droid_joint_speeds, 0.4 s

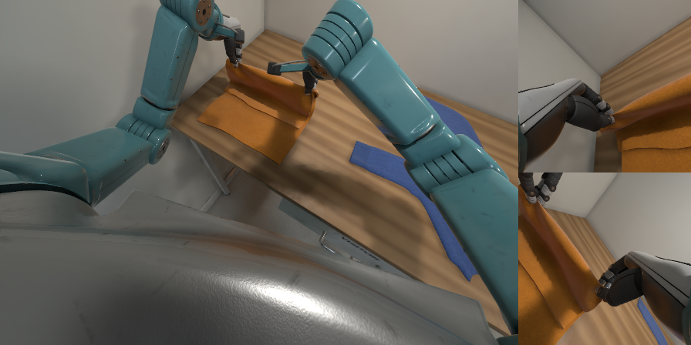R joints 72 7 -61 101 19 -104 60, 552 6 956, 12 -4 -99, 99 5 12, 2, tips 16 42 122, 21 59 125, 4 59 125. L joints 50 20 -17 106 18 -96 25, 607 230 955, 12 -3 -99, -99 -6 -12, 0, tips 15 -40 125, 22 -54 126, 4 -54 126. Torso joints 254. Base. Camera 150 17 1284, 38 12 -92, 30 -96 0

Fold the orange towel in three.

[0.00, 0.01, 0.01, -0.05, 0.01, 0.04, -0.02, 1.00, 0.000, 0.000, 0.000, 0.000, 0.000, 0.000, 0.000, 0.000, 0.000, 0.02, -0.02, -0.02, -0.06, -0.01, 0.03, -0.01, 0.99, 0.000, 0.000, 0.000, 0.000, 0.000, 0.000, 0.000, 0.000, 0.000, 0.000, -0.180, 0.051, 0.004]
